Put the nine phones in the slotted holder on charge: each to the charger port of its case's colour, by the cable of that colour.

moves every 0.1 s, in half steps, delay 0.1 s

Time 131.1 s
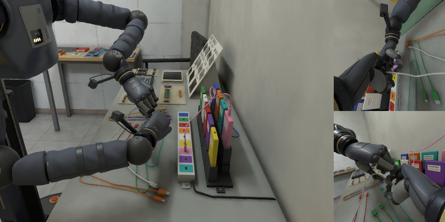C526 R487600441474548584573453550004t518533606i518560608m506545563r490543556l478542551e409587362 L486595439543590502455519587005t518467607i518438608m506457574r490460566l479461560e468532536

Lt500495500i501505500
L500500500
Li501505500
Li500505500
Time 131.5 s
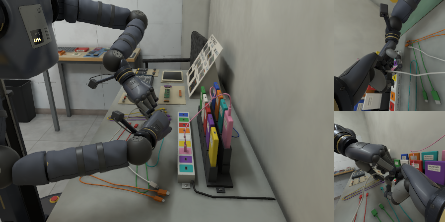C526 R487600441474548584573453549004t518533606i518560608m506545563r490543556l478542551e409587362 L486595439543590502455519587000t518463607i519443608m506457574r490460566l479461560e468532536

Lt500504500i500505500
Lt500503500i500501500
Lt501491494i502509494m500500499r500500499l500500499
Lt502480488i504516488m500500497r500500497l501500497
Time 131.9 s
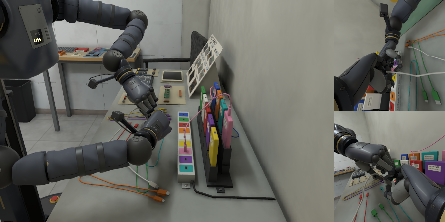C526 R487600441474548584573453550004t518533606i518560608m506545563r490543556l478542551e409587362 L486595439543590502455519587000t518464606i519447607m506457574r490460566l479461559e468532536

L500500500t503476483i505521483
L500502500t503477484m500500497r500500497l501499497
Lm500500497r500500497l501500497
Li505522483m500500497l500500498
